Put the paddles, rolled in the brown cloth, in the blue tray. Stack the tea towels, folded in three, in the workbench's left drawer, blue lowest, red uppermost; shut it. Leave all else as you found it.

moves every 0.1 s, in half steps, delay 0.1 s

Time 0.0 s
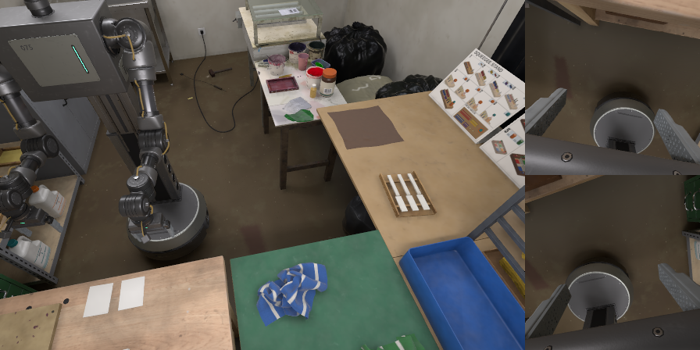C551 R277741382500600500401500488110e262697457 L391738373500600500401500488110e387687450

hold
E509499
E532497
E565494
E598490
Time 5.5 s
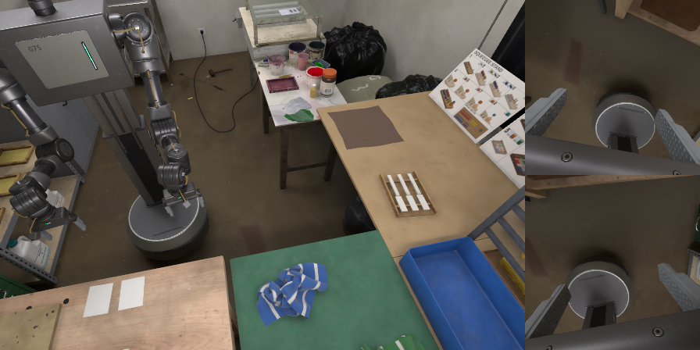C551 R307736377500600500407500464110e285696448 L420732402500600500407500465110e393690471

B500500577
B500500579
B500500581
B500500581
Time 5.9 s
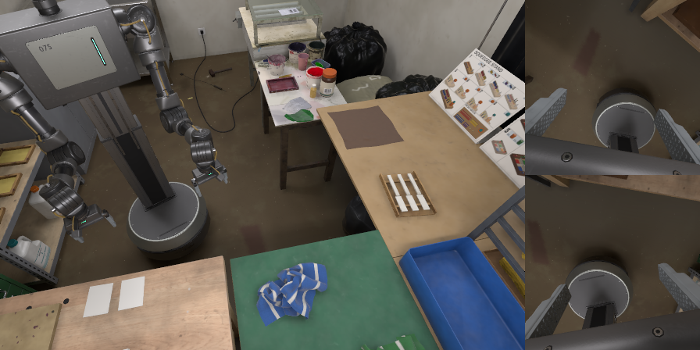C551 R338736379500600500417500444110e299696442 L443732428500600500417500444110e400690489

B500500582
B500500580
B500500577
B500500575
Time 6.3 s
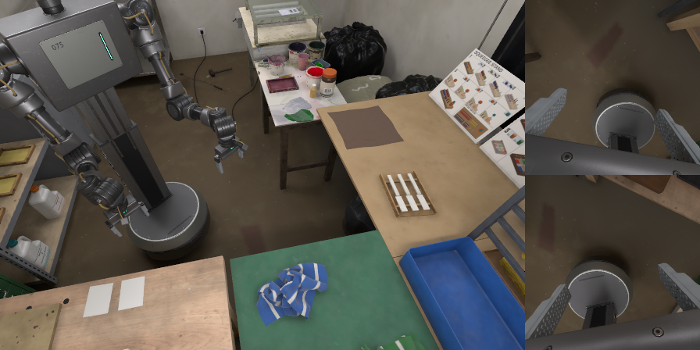C551 R373736389500600500436500423110e321696439 L460732466500600500436500423110e402690515

B500500570
B500500565
B500500560
B500500554
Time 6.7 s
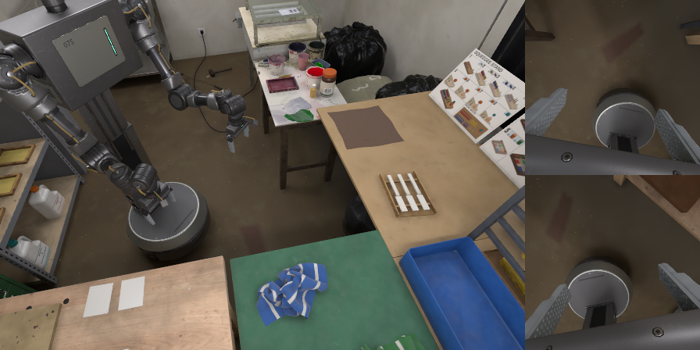C551 R394736402500600500451500413110e332696441 L465732493500600500451500413110e400690528

B500500546
B500500538
R499500499 L500498497 B500500530
B500500522
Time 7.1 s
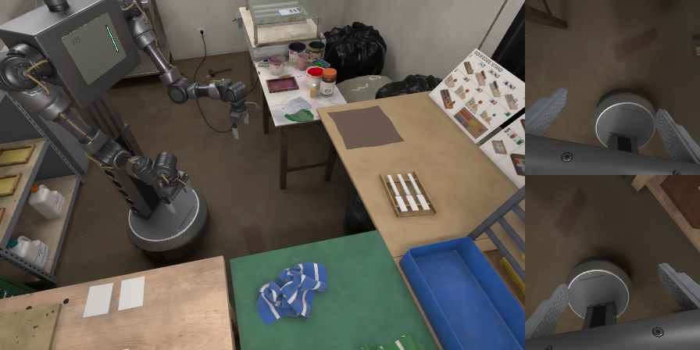C551 R409736414500600500464500407110e341696443 L466732515500600500464500407110e396690540

R497500497 L500500497 B500500513
L500500497 B501500505
B506500502
B514500504
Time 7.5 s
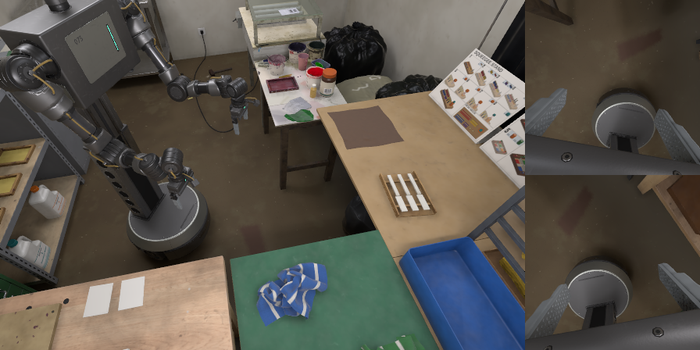C551 R413736418500600500468500405110e344696445 L466732521500600500468500405110e395690544

B522500508
B531500511
B539501514
B546501517
